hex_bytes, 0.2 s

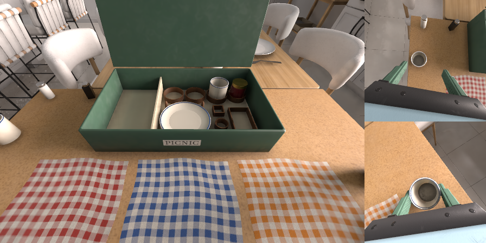R 497 328 148, 17 87 47, 94 1 -35, 65. L -533 208 244, 10 88 46, 98 -2 -18, 88. Base. Head 0 48. Camera 391, 0 74 67, 100 0 0

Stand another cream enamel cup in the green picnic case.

8DF7946D88008008007F3800800800800800800323800800800800800
